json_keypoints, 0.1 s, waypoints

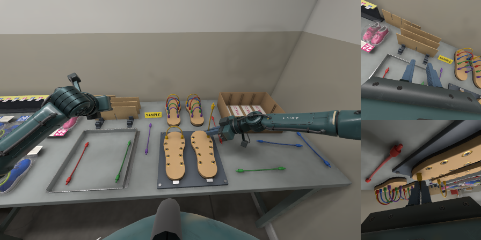R 560 -174 66, 41 66 -63, -86 51 -1, 5. L 578 269 216, 77 12 -63, 17 -98 2, 30. Base. Camera 109 -5 540, 75 -5 -66, -7 -100 0
{"right": {"points": [511.0, -252.8, 142.2, 570.3, -180.2, 66.3, 549.1, -167.5, 65.9]}, "left": {"points": [486.5, 253.8, 291.2, 582.8, 244.3, 216.0, 574.2, 293.2, 215.1]}, "base": [0.0, 0.0, 0.000]}

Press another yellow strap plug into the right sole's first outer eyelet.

{"right": {"points": [509.0, -254.3, 124.2, 564.2, -181.9, 45.3, 546.6, -171.5, 45.2]}, "left": {"points": [489.7, 253.4, 289.3, 585.8, 243.7, 213.9, 577.4, 292.6, 213.2]}, "base": [-0.3, 0.4, 0.000]}
